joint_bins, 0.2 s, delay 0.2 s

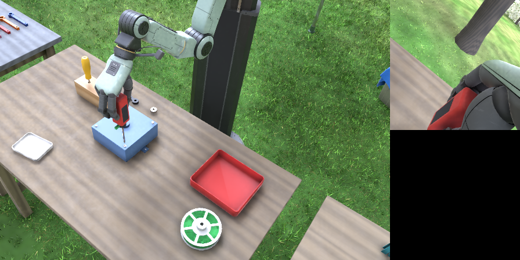R joints 30 15 115 8 -93 -8, 577 -234 254, 2 2 -100, 95 -32 1, 35, tips 19 28 148, 30 83 150, 8 83 150, -14 52 68. Torso joints 783. Camera 1288 113 1021, -67 -10 -74, -22 97 7

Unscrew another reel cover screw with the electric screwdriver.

127 125 128 127 133 127 45 128 128 128 128 128 128 128 128 128 128 128 128 128
